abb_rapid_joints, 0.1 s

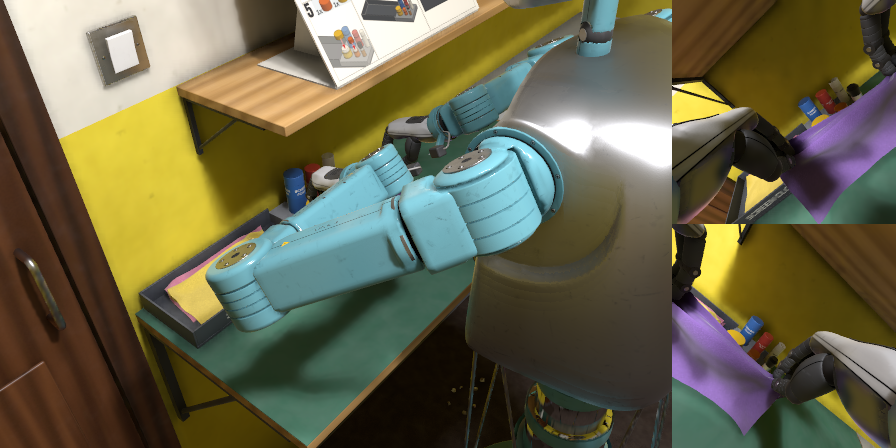R joints 65 38 -84 133 8 -94 89, 448 -103 149, 29 5 -96, 96 -2 29, 0, tips 17 42 122, 22 56 125, 4 56 124. L joints 67 37 -86 132 10 -92 89, 450 89 148, 29 -6 -96, -96 2 -29, 0, tips 15 -42 122, 20 -55 125, 4 -54 124. Torso joints 337. Base. Camera -217 738 813, 57 -57 -60, -75 -66 -9
T_ROB_R: MoveAbsJ [64.6,38.1,-84.1,133.2,8.5,-94.0,88.6], vmax, fine, tool0;
T_ROB_R: g_MoveTo 0.0;
T_ROB_R: Set_thumb [17.1,42.4,122.3];
T_ROB_R: Set_index [21.8,56.1,125.0];
T_ROB_R: Set_middle [3.7,55.6,124.4];
T_ROB_L: MoveAbsJ [66.9,36.5,-86.1,131.8,9.7,-92.3,89.1], vmax, fine, tool0;
T_ROB_L: g_MoveTo 0.0;
T_ROB_L: Set_thumb [15.0,-41.9,122.0];
T_ROB_L: Set_index [20.2,-54.8,125.0];
T_ROB_L: Set_middle [3.9,-54.2,124.1];
Set_torso [337.0];
Set_base [0.0,0.0,0.0];

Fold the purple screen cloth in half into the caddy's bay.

T_ROB_R: MoveAbsJ [65.3,30.4,-85.0,129.6,7.4,-97.7,88.9], vmax, fine, tool0;
T_ROB_R: Set_thumb [17.9,59.6,114.7];
T_ROB_R: Set_index [20.3,42.8,119.4];
T_ROB_R: Set_middle [4.5,50.0,122.0];
T_ROB_L: MoveAbsJ [66.4,44.6,-85.4,134.6,9.8,-87.4,87.8], vmax, fine, tool0;
T_ROB_L: Set_thumb [17.5,-57.4,115.4];
T_ROB_L: Set_index [19.7,-40.4,118.9];
T_ROB_L: Set_middle [4.3,-48.8,121.6];
Set_base [-0.1,0.1,0.0];
